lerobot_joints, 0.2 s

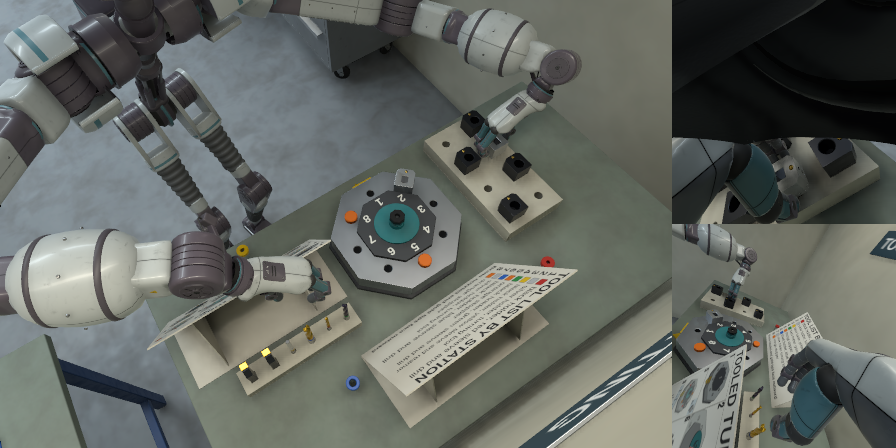R joints 135 55 -108 109 98 -47 3, 716 -157 291, 1 0 -100, 64 77 1, 46, tips 21 25 153, 34 91 155, 9 91 155. L joints 80 52 -40 55 98 -105 -104, 726 550 83, 0 -2 -100, 22 98 -2, 58, tips 21 -19 153, 34 -97 155, 9 -97 155. Torso joints 453. Base. Camera 1031 -276 1164, -37 28 -89, 71 70 -7
{"right_j1.pos": 135.5, "right_j2.pos": 55.1, "right_j3.pos": -108.0, "right_j4.pos": 109.2, "right_j5.pos": 98.1, "right_j6.pos": -47.5, "right_j7.pos": 2.6, "right_grip.pos": 39, "right_thumb_x.pos": 20.8, "right_thumb_y.pos": 24.8, "right_thumb_z.pos": 153.0, "right_index_x.pos": 34.0, "right_index_y.pos": 91.1, "right_index_z.pos": 155.0, "right_middle_x.pos": 9.4, "right_middle_y.pos": 91.1, "right_middle_z.pos": 154.7, "left_j1.pos": 80.2, "left_j2.pos": 52.0, "left_j3.pos": -40.3, "left_j4.pos": 55.0, "left_j5.pos": 98.0, "left_j6.pos": -104.7, "left_j7.pos": -103.9, "left_grip.pos": 49, "left_thumb_x.pos": 21.2, "left_thumb_y.pos": -19.1, "left_thumb_z.pos": 153.1, "left_index_x.pos": 34.0, "left_index_y.pos": -97.3, "left_index_z.pos": 154.8, "left_middle_x.pos": 9.3, "left_middle_y.pos": -97.4, "left_middle_z.pos": 154.8, "t1.pos": 453.1, "forward.pos": 0.0, "left.pos": 0.0, "turn_left.pos": 0.0}

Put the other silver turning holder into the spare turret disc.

{"right_j1.pos": 135.5, "right_j2.pos": 55.1, "right_j3.pos": -108.0, "right_j4.pos": 109.2, "right_j5.pos": 98.1, "right_j6.pos": -47.5, "right_j7.pos": 2.6, "right_grip.pos": 39, "right_thumb_x.pos": 21.0, "right_thumb_y.pos": 24.5, "right_thumb_z.pos": 153.3, "right_index_x.pos": 33.9, "right_index_y.pos": 91.6, "right_index_z.pos": 155.2, "right_middle_x.pos": 9.5, "right_middle_y.pos": 91.2, "right_middle_z.pos": 154.7, "left_j1.pos": 80.2, "left_j2.pos": 52.0, "left_j3.pos": -40.3, "left_j4.pos": 55.1, "left_j5.pos": 98.0, "left_j6.pos": -104.7, "left_j7.pos": -103.9, "left_grip.pos": 44, "left_thumb_x.pos": 21.2, "left_thumb_y.pos": -22.6, "left_thumb_z.pos": 153.1, "left_index_x.pos": 34.0, "left_index_y.pos": -93.8, "left_index_z.pos": 154.8, "left_middle_x.pos": 9.3, "left_middle_y.pos": -93.4, "left_middle_z.pos": 154.8, "t1.pos": 453.1, "forward.pos": 0.1, "left.pos": 0.0, "turn_left.pos": 0.0}
